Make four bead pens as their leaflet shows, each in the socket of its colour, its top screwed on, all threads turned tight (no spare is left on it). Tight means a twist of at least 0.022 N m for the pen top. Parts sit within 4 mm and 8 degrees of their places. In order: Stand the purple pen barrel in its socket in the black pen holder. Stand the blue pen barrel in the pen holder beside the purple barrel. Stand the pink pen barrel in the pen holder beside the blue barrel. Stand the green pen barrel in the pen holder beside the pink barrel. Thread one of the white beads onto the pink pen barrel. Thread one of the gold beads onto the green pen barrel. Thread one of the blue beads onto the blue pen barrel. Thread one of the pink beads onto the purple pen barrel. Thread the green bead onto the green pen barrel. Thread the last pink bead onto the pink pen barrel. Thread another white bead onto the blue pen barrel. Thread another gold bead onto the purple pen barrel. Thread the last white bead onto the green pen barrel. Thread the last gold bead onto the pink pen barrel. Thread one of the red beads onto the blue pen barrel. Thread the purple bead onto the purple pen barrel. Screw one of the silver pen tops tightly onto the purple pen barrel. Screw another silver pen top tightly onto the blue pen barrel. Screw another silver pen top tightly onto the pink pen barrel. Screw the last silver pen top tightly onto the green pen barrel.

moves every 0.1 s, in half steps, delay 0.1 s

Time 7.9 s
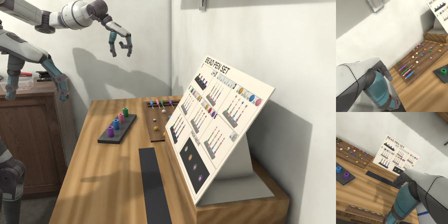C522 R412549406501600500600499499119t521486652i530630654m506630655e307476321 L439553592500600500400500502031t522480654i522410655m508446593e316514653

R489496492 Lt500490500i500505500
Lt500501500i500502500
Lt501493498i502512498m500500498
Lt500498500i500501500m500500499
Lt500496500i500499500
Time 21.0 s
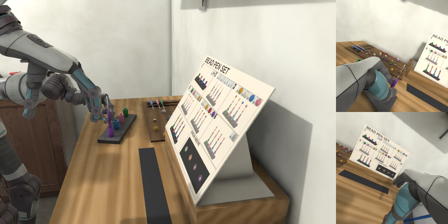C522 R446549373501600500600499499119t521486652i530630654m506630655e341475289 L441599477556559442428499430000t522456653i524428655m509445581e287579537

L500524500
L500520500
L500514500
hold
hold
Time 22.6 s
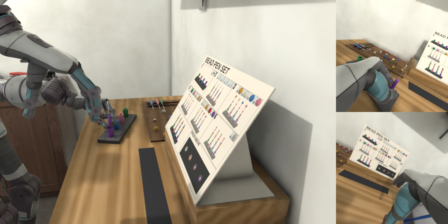C522 R446549373501600500600499499119t521486652i530630654m506630655e341475289 L442603477556559442429499430011t522463653i524420655m509445583e286579535

Lt500502500m500500503
L498496502m500500503
L485478516500502500500m500500503e491490529
L471456530502504500500m500500503e482480558
L459434538504512503500m500499503e494470600
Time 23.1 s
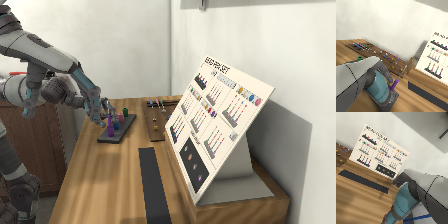C522 R446549372501600500600499499119t521486652i530630654m506630655e341475289 L440600479556559441428499431014t522467653i523417655m509447590e284577540

L455420537507522507500e516460638
L462412536514538510500e545448668
L476412537520552513500e573440672
L502442549522560514500e598430670
L530474566522560512500e611420660
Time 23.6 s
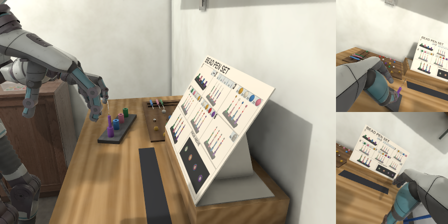C522 R446549373501600500600499499119t521486652i530630654m506630655e341475289 L429580489532569436411500455015t522467653i523417655m509446592e296563579

L556500580523558508500e615416639
L569512588524558504500e612420610
L576520592524556502500e604432582
L574522591522554500500e606426572
L574520589523554498500e607420566
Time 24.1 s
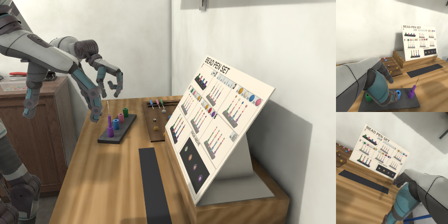C522 R446549373501600500600499499119t521486652i530630654m506630655e341475289 L442583510497584445400500505015t522467653i523417655m509446593e324544606

L574522591523554496500e601430549
L574524591522554491500e591456523
L572524591520554489500e583480503
L569522588520554487500
L567522586518552487500
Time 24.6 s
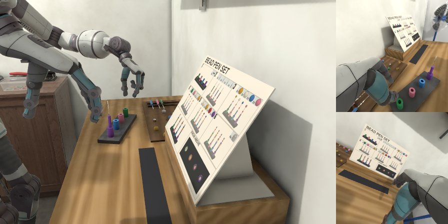C522 R446549373501600500600499499119t521486652i530630654m506630655e341475289 L460590534482593468415501552015t522467653i523417655m509446593e347534611

L567524586519552485500
L567526586517554483500
L565526588515554480500
L565524588513554480500
L561526585513552480500
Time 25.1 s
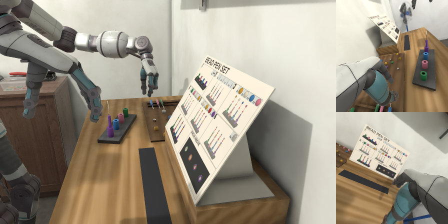C522 R446549373501600500600499499119t521486652i530630654m506630655e341475289 L478597557488599489449503586015t522467653i523417655m509446593e367535604

L560530581511550480500
L543542562509538485500
L524550536506522491500
L510538516
L503514505502502498500
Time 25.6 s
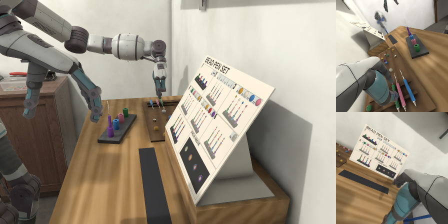C522 R446549373500600500600500499119t521486652i530630654m506630655e341475289 L490607573499600496480503598015t522467653i523417655m509446593e380536596

hold
hold
L498514500502500498500
L498522500
L498524498
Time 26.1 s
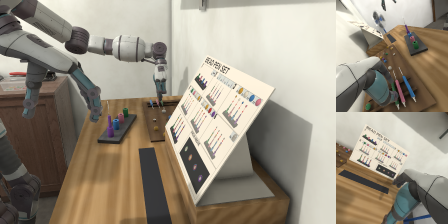C522 R446549373501600500600499499119t521486652i530630654m506630655e341475289 L490609573500600498481502598015t522467653i523417655m509446593e380537596

L500516500
L502510500
L504510501502500500500t500499500
L508510501t500496499i500503499m500500499
L510510500t500493499i501507499m500500496
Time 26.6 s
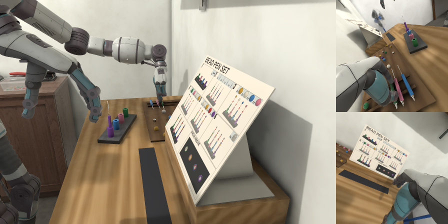C522 R446549372501600500600499499119t521486652i530630654m506630655e341475289 L490611574501600499481501598013t522465653i523417654m509446593e381537595

L508510499498500500500t500493499i501507499
Lt500494499i501506499m500500496
Lt500498500i500502500m500500496
Lt499502500i499499500m500500496
Lt500505501i499496501m500500496
